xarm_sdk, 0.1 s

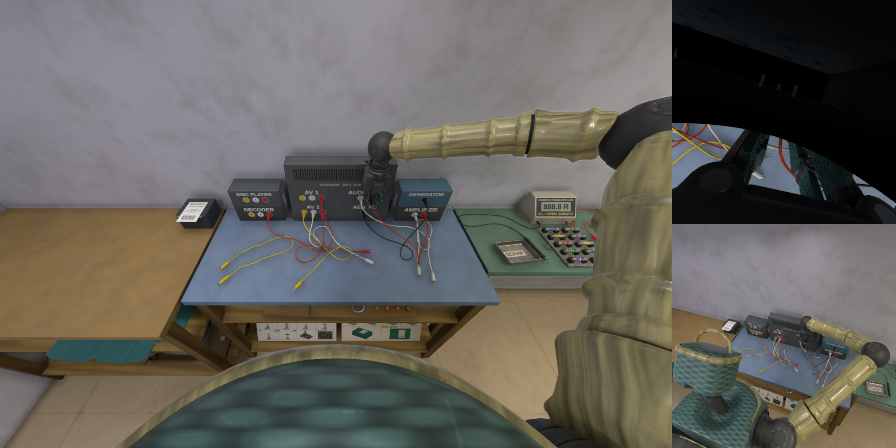R 769 -137 141, 11 1 -99, 0 -100 -1, 26. Base. Head 0 46. Camera 131 -1 682, 70 0 -72, 0 -100 0
arm.set_servo_cartesian([768.6, -136.6, 141.0, -179.7, -6.4, 0.1])
arm.set_gripper_position(197)
base.move(0.0, 0.0, 0.0)
head.move(-0.2, 45.9)

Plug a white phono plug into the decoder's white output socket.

arm.set_servo_cartesian([762.8, -137.6, 155.0, -179.9, -6.4, 0.9])
base.move(0.2, 0.0, 0.0)
